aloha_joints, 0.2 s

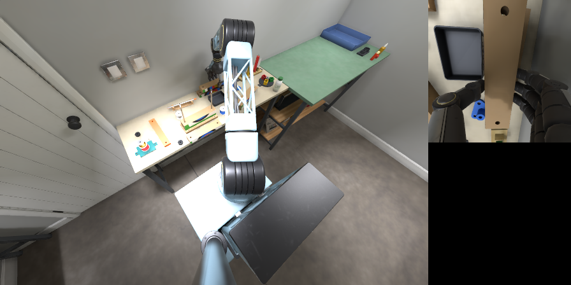R joints 35 59 7 65 -7 55 -24, 802 -443 97, 3 0 -100, 100 -6 3, 54, tips 0 -39 175, 30 38 178, 0 38 178, -30 38 178. Torso joints 680. Base. Camera -6 165 864, 40 -29 -87, -59 -81 0
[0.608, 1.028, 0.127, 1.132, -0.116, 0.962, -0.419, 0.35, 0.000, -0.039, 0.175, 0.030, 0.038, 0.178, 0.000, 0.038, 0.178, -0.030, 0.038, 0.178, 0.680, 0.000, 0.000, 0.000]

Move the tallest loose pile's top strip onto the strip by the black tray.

[0.581, 1.074, 0.120, 1.098, -0.110, 0.945, -0.381, 0.26, 0.000, -0.012, 0.167, 0.030, 0.022, 0.175, 0.000, 0.023, 0.175, -0.030, 0.022, 0.175, 0.680, 0.000, 0.000, 0.000]
